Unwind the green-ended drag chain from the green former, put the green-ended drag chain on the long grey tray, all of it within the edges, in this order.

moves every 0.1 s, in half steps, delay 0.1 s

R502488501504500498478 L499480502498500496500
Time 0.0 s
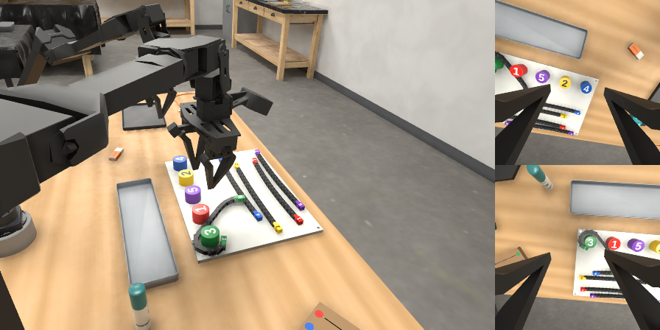C532 R484582371500600499449501586066 L449580434498600501450499587066

R504496518 L497476510
R507510543 L498472526
R515530572 L499466544
R522546596504498498500 L500452563
R530556612 L501442574
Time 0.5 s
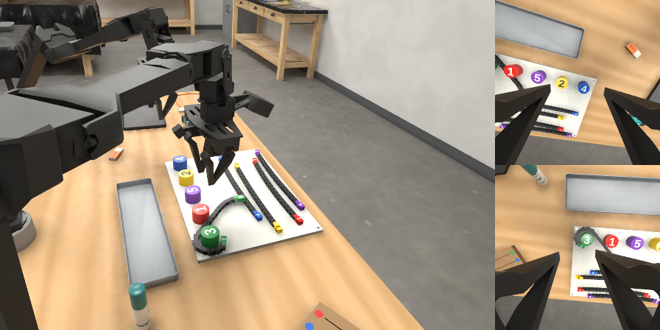C532 R485586377499600498449501586044 L449582437496600502451497587066

R534558622507498498500 L501442581
R533560624507498498500 L501446581
R527560619 L499448580
R522562613507498498500 L497448576
R517566602 L495448569
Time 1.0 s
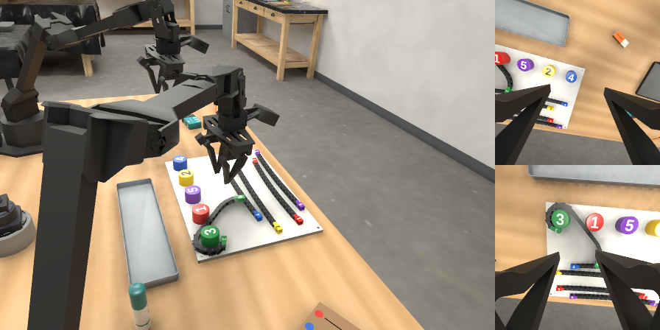C532 R491601398500600499449501586044 L451577452496600501450497587066

R516562588 L494450561
R513556571 L492454550
R511536551 L492458537
R507516533
hold
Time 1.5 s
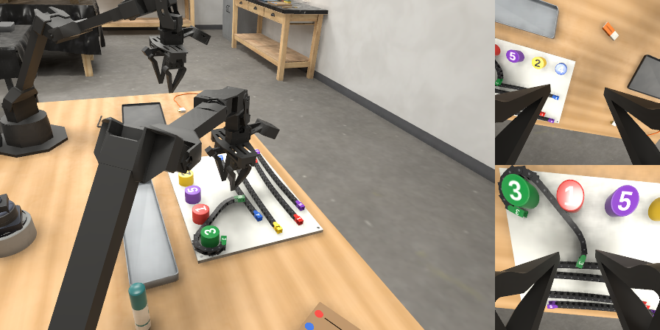C532 R494615412500600499448501585044 L451575462496600501450498586066

hold
R500488513507496498500
R497508513507488498500
R496534515506478499500
R491556511503476500500
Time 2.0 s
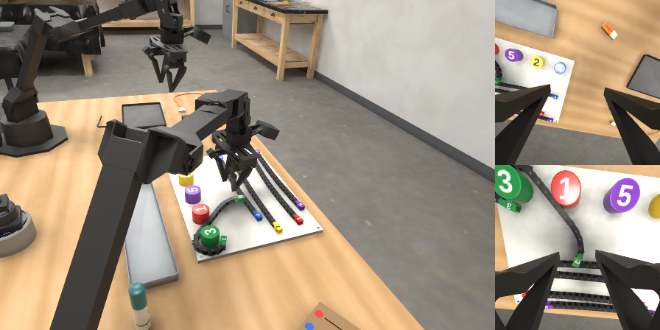C532 R495616413500600501445500584044 L451575463496600501450498586066

R490562510503478500500
R491554508
R495542506
R498526503
hold
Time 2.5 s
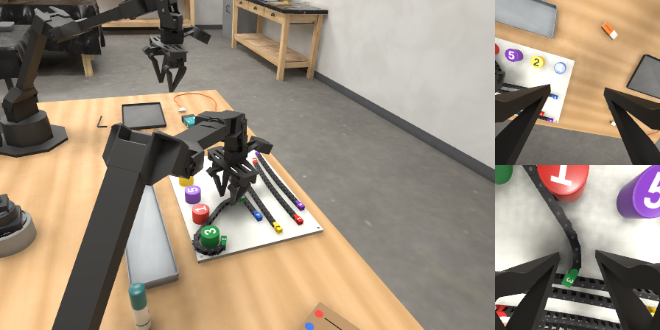C532 R494629414500600501437499577044 L451575463496600501450498586066

hold
hold
R499494504503500500460
R499492504503500500460
R499492504500500500460
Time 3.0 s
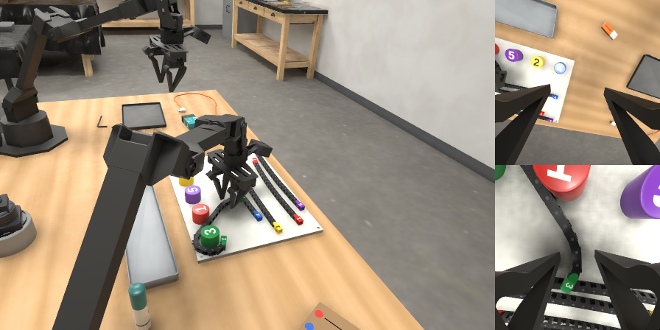C532 R494630414500600501436499577038 L451575463496600501450498586066

R499492504500500500467
R499492504
hold
hold
hold
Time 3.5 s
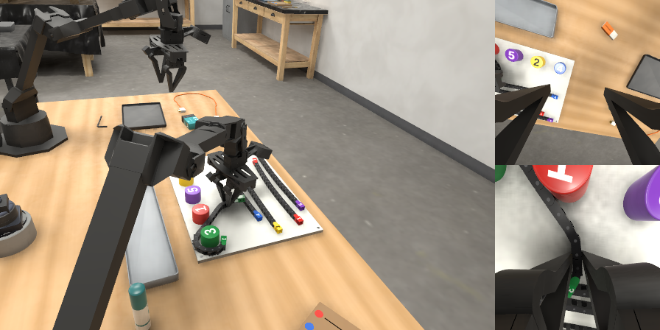C532 R493631414500600499436500577010 L451575463497600501450498586066

R501482511506498499500
R504468524507492498500
R511452541508486496500
R519436560515478494500 L493466502
R522430573523474490500
R526426581531470486500
R527426584536472482500
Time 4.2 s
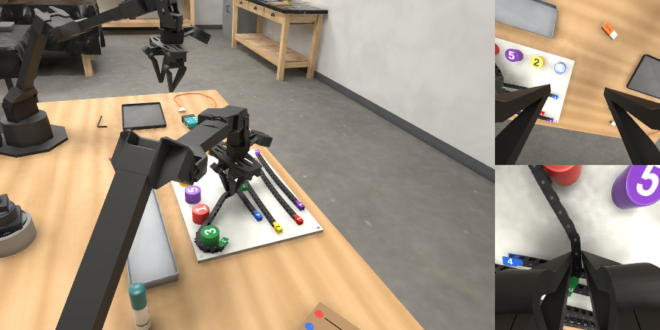C532 R496625420501600504429498570010 L451575463496600501450498586066

R527424584537470481500
R524420577537470481500
R517402556533468483500
R508382529527470485500
R497360500520472487500
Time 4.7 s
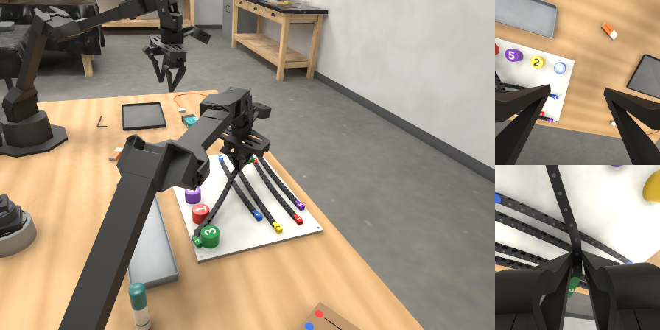C532 R500614434509596526414494550010 L451575463496600501450498586066

R489326479516476489500
R482310458510478490500
R475320440505478491500
R468330427500478493500
R461340417495478496500
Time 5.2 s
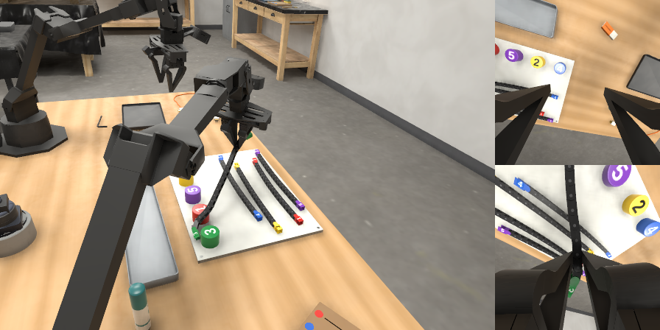C532 R498595429508595529407497536010 L451575463496600501450498586066

R453354403491478498500
R449368395487480500500
R443380388484480501500
R433398380480482503500
R420420378478482506500
